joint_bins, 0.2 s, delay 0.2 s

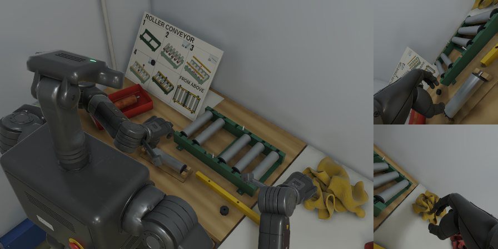R joints -12 50 25 136 33 -76 28, 392 -409 138, 26 -13 -96, 95 -15 28, 26, tips 15 26 124, 23 67 126, 6 67 126, -10 40 66, -21 39 59. L joints 71 23 -90 136 17 -114 77, 369 53 111, 28 24 -93, -94 25 -22, 44, tips 15 -17 124, 24 -76 125, 6 -76 125, -10 -41 66, -22 -39 59. Torso joints 277. Base. Camera -247 -435 1026, 58 36 -73, 54 -84 1

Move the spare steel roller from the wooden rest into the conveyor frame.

128 128 128 128 128 128 128 69 128 128 128 128 128 128 128 128 128 128 128 128 128 128 128 141 112 112 120 143 129 161 118 128 128 128 128 128 128 128 128 128 128 128 128 128 128 128 128 128 128 128
